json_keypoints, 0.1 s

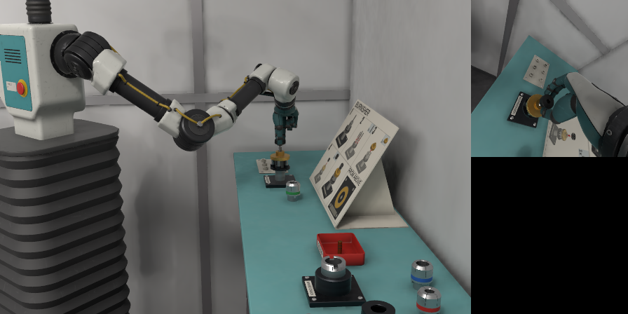R 547 -411 145, 0 0 -100, 83 56 0, 28, tips 16 25 124, 24 68 125, 6 68 126, -10 43 56, -22 42 51. Base. Camera -884 -1444 578, 73 63 -27, 65 -76 -2
{"arm": {"points": [546.7, -411.0, 264.7, 527.1, -424.0, 144.6, 566.6, -397.3, 144.8], "thumb": [15.6, 25.4, 124.4], "index": [24.0, 68.3, 125.5], "middle": [6.5, 67.8, 125.5], "ring": [-10.1, 42.9, 56.4], "little": [-21.8, 41.8, 51.2]}, "base": [0.0, 0.0, 0.000]}

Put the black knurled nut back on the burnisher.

{"arm": {"points": [545.8, -411.1, 261.7, 532.2, -420.0, 141.7, 559.9, -401.4, 141.8], "thumb": [15.6, 28.9, 123.5], "index": [23.1, 65.5, 124.5], "middle": [6.5, 66.9, 124.7], "ring": [-10.1, 41.9, 59.4], "little": [-20.8, 40.8, 54.2]}}
